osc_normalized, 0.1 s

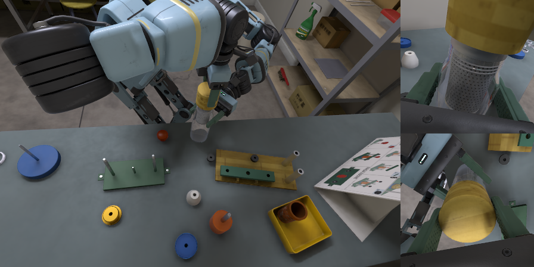R 320 -243 225, 0 -1 -100, 59 -81 1, 65. L 316 -256 126, -32 -94 -15, -95 32 0, 66. Base. Camera 426 -653 638, -14 54 -83, 90 42 13

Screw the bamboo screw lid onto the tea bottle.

[0.000, 0.000, -0.003, 0.000, 0.000, 0.000, -0.07, 0.000, 0.000, 0.000, 0.000, 0.000, 0.000, -0.01, 0.000, 0.000, 0.000]
